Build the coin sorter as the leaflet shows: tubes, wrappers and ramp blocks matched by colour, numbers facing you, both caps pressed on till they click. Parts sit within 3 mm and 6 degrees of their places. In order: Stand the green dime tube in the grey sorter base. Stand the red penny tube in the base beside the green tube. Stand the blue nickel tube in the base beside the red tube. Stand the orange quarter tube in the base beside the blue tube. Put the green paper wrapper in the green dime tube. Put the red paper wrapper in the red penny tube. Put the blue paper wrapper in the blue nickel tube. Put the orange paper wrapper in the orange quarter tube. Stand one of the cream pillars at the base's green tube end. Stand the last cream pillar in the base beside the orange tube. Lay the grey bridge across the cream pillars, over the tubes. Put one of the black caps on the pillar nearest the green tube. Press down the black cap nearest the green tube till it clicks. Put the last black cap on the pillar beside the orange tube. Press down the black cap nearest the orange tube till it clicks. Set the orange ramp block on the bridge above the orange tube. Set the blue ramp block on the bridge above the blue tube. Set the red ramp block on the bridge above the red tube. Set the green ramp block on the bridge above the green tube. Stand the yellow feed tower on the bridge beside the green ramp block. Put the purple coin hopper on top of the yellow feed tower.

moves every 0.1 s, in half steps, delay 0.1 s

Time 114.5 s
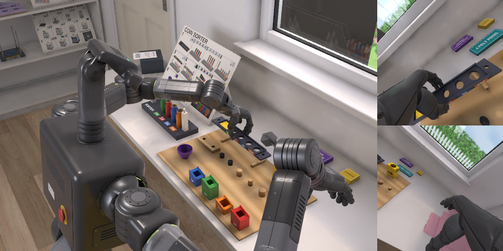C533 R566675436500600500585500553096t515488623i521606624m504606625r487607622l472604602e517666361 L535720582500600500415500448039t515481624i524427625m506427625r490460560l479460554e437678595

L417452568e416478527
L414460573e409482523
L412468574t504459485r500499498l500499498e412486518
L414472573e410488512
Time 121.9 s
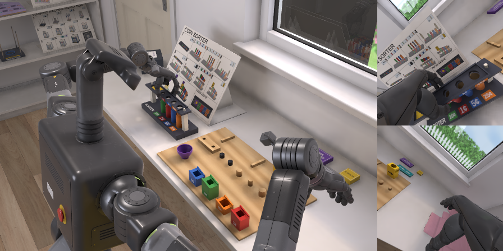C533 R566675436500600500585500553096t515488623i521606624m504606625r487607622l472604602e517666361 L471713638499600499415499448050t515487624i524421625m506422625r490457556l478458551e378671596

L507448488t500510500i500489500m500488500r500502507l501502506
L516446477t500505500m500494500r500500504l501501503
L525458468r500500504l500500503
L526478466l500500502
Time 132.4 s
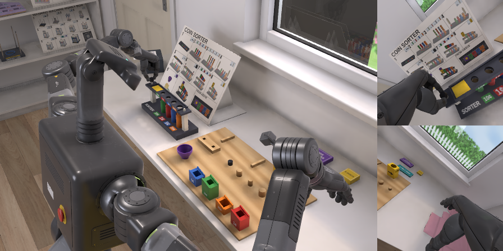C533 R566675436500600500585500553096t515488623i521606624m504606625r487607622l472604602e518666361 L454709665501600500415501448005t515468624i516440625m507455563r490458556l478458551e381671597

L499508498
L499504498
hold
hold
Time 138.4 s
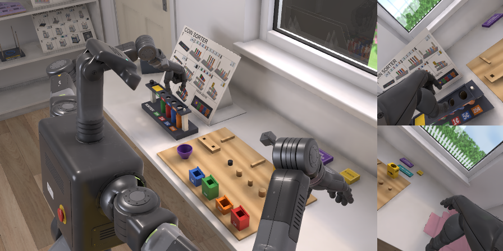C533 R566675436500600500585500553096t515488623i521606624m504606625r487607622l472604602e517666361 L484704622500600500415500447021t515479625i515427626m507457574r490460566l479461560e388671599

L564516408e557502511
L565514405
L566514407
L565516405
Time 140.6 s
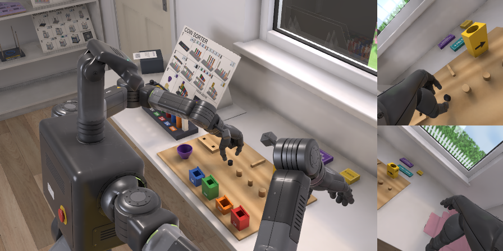C533 R566675436500600500585500553096t515488623i521606624m504606625r487607622l472604602e518666361 L529731559500600500415500448021t515479625i515427626m507457574r490460566l479461560e442685592

hold
L496498501
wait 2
L498504501t500496500i500504500
L498512501t500494500i500506500
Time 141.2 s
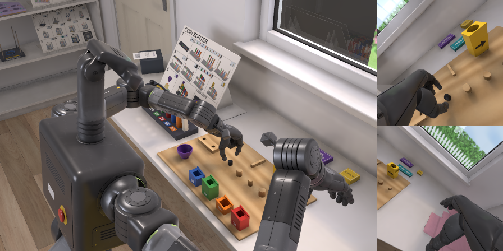C533 R566675436500600500585500553096t515488623i521606624m504606625r487607622l472604602e518666361 L528732559500600500415500448021t515479625i515427626m507457574r490460566l479461560e442685592

L498520501t500494500i500506500
L498522501t500495500i500506500
L498520501t500495500i500506500
L498514501t499495500i500506500
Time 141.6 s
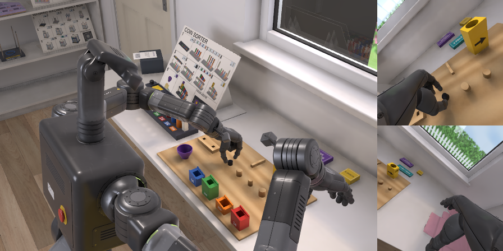C533 R566675436500600500585500553096t515488623i521606624m504606625r487607622l472604602e518666361 L528736559500600500415500448011t515472625i515435626m507457574r490460566l479461560e441688591

L498508501t500496500i501507500
hold
Lt501495498i501506498m500500499l500500499
L496496501t501489497i501511496m500500497r500500497l500500498
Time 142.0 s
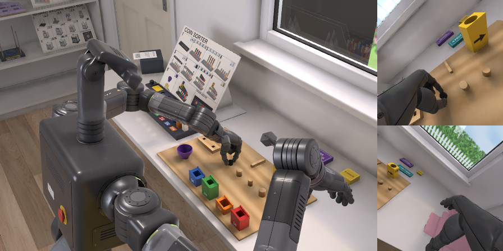C533 R566675436500600500585500553096t515488623i521606624m504606625r487607622l472604602e518666361 L529737559500600500415500448006t515469625i516439627m507457574r490460566l479461560e441688591

L493482506t501485495i502515494l501500497
L489464513i502514495m500500497r500500497
L475446530t502484495i503514495m500500497r500500497l501500497
L459436547m500500497e452460528
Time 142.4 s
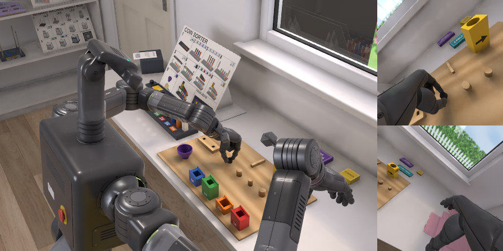C533 R566675436500600500585500553096t515488623i521606624m504606625r487607622l472604602e518666361 L527733561500600500415500448004t515468624i516441625m507456571r491460563l480461557e438685593

L447434562m500500497r500500497l500500498e434458531
L440438570m500500497r499500497l500500498e424462527
L440442575
L440444575m500500497r500499497l500499498
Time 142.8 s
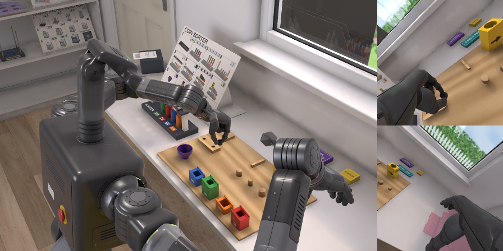C533 R566675436500600500585500553096t515488623i521606624m504606625r487607622l472604602e517666361 L516720574500600500415500447004t515468624i517441626m507456567r490460559l479461554e423677599

L438446575
L437446573
L438446575m500499498r499499499l500499499
L438450575
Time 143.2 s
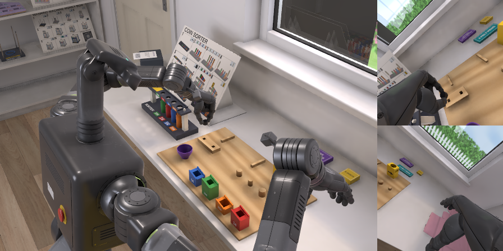C533 R566675436500600500585500553096t515488623i521606624m504606625r487607622l472604602e517666361 L502708592500600500415500448004t515468624i517441626m507456564r490459557l479460552e406673601

L440456575
L442464570t503485496i501514495r500498499l500499499
L452484559
L462504544
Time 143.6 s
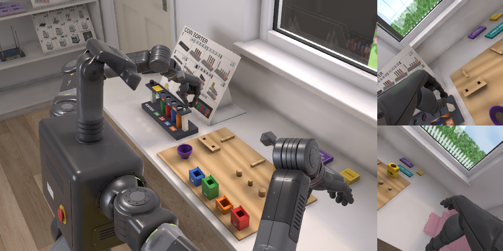C533 R566675436500600500585500553096t515488623i521606624m504606625r487607622l472604602e517666361 L492701605500600500415500448004t516468624i516441626m507455563r490458556l478459551e393670600

L478516525
L492518508
L498514501
hold
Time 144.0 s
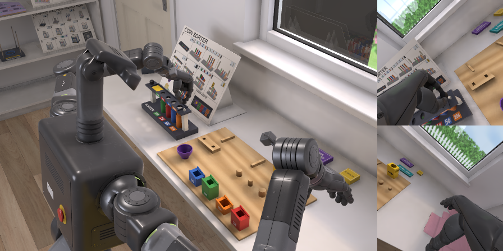C533 R566675436500600500585500553096t515488623i521606624m504606625r487607622l472604602e517666361 L488704609500600500415500448004t517468625i516441626m507455563r490457556l478458551e390671600

hold
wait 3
L501498498
hold
hold
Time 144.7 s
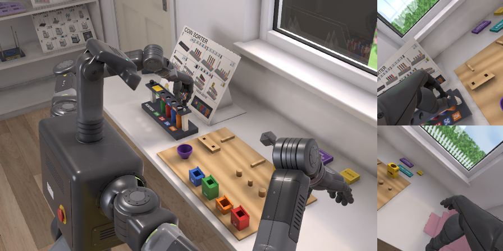C533 R566675436500600500585500553096t515488623i521606624m504606625r487607622l472604602e517666361 L489705609500600500415500448004t517468625i516441626m507455563r490457556l478458551e390671600

Lt500485495
hold
hold
L497504503501500502500e500494500
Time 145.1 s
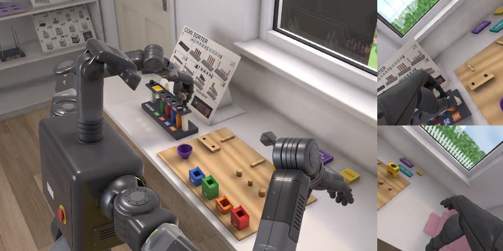C533 R566675436500600500585500553096t515488623i521606624m504606625r487607622l472604602e517666361 L489705609500600500415500448004t516468624i516441626m507455563r490457556l478458551e390671600

L497510503
L497514503
L496516501
L498514501
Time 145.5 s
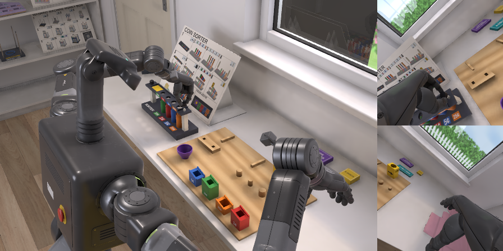C533 R566675436500600500585500553096t515488623i521606624m504606625r487607622l472604602e517666361 L488707610499600500415499448004t516468624i516441626m507455563r490457556l478458551e390671599

L499512498
L499512498
L499510498
L498504501
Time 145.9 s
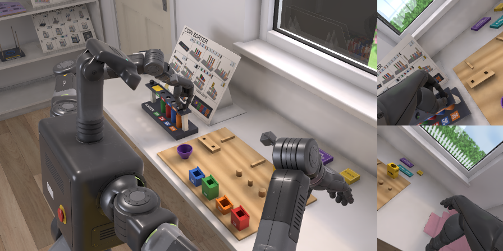C533 R566675436500600500585500553096t515488623i521606624m504606625r487607622l472604602e517666361 L488710609499600500415499448004t516468624i516441626m507455563r490457556l478458551e389672599

L498500501
hold
hold
L500502500t500492498i501507498
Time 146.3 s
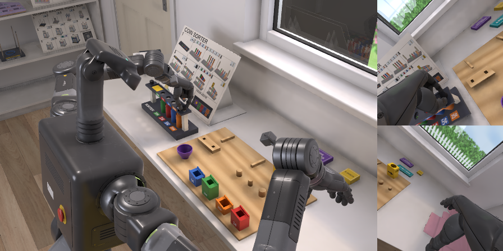C533 R566675436500600500585500553096t515488623i521606624m504606625r487607622l472604602e517666361 L488710610499600500415499448004t516467624i516441626m507455563r490457556l478458551e389672599

L500504500t499500500i500501500
L498504499t500501500i500499500
L498500499t500502500i500499500
Lt501502500i500498500
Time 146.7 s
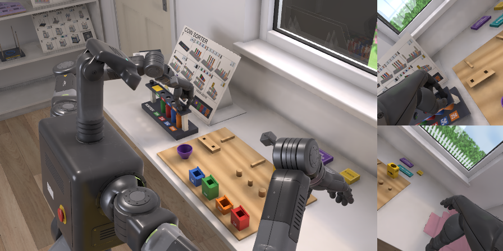C533 R566675436500600500585500553096t515488623i521606624m504606625r487607622l472604602e517666361 L488711609499600500415499448008t515470625i516439626m507455563r490457556l478458551e389672599

L500496500t501502500i500498500
L500488500t500504500i499495500m500500502r500502504l500501503
L500480500t499502500m500501507r500501503
L499478498m500500505r500502507l501502506
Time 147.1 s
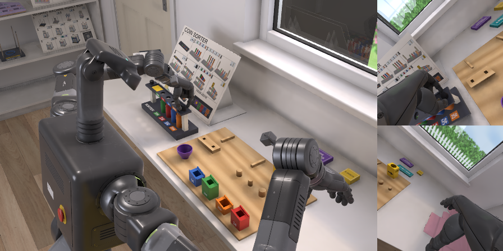C533 R566675436500600500585500553096t515488623i521606624m504606625r487607622l472604602e517666361 L488710610499600500415499448013t516473625i515434626m507456566r490458559l478459553e389672599

L501480496501500498500m499500503
L499488496m499502504r500500504l500500503
Lm500502504r500500502l500500502
Li500501499r500500502l500500502
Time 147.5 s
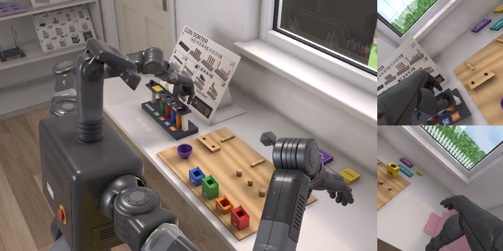C533 R566675436500600500585500553096t515488623i521606624m504606625r487607622l472604602e517666361 L488707609500600501415500448012t515473625i515433626m506458571r490459564l478460558e389671599

L499498498m500499502
hold
Lt500494499i500504500m500499502r500501501
hold
Li500504500
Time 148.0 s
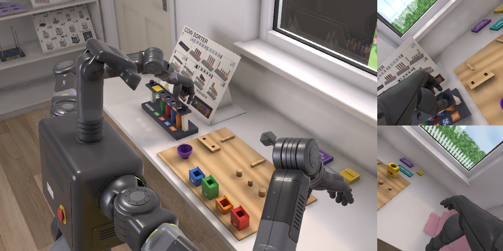C533 R566675436500600500585500553096t515488623i521606624m504606625r487607622l472604602e517666361 L489707609500600501415500448009t515470624i515435625m507457574r490460566l478461559e389671599

L500502500t500497500i501505500
L500504500t500497500
L498506501i501505500
L498508501t500497500i500505500
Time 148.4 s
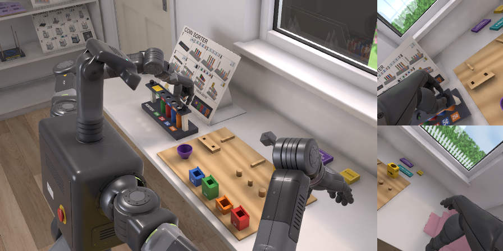C533 R566675436500600500585500553096t515488623i521606624m504606625r487607622l472604602e517666361 L489708609500600501415500448002t515466624i516441625m507457574r490460566l478460559e389671599

L496510501t500497500i500505500
L496510501t500497500i501505500
L496514501t500494498i501507497m500500499r500500499
L498520501m500500498r500499498l501500499
